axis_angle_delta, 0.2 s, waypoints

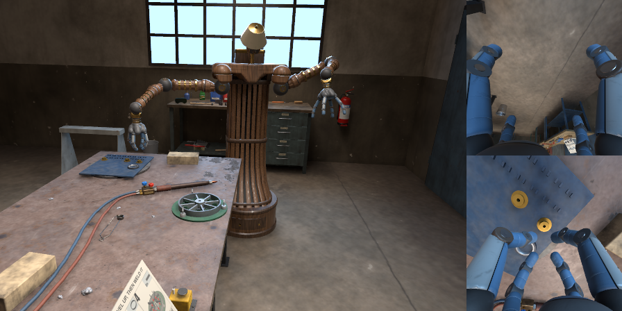R 455 -856 895, 0 1 -100, 31 95 0, 44, tips 0 -32 179, 31 0 179, 0 32 179, -31 0 179. L 551 479 1163, 32 4 -95, -75 62 -23, 195, tips 0 110 179, 110 0 179, 0 -110 179, -110 0 179. Base. Camera 2730 -406 1571, -95 10 -31, 9 100 3

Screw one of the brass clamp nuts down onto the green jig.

right position: -0.8 -0.2 -2.9; rotation: -0.53 -0.37 -0.77 0.7; gripper: 4.4; index: 0.0 0.0 0.0; middle: 0.0 0.1 0.0; ring: 0.0 0.0 0.0
left position: 0.0 -0.1 0.0; rotation: 0.96 -0.27 -0.10 0.1
base: 0.0 0.0 0.0
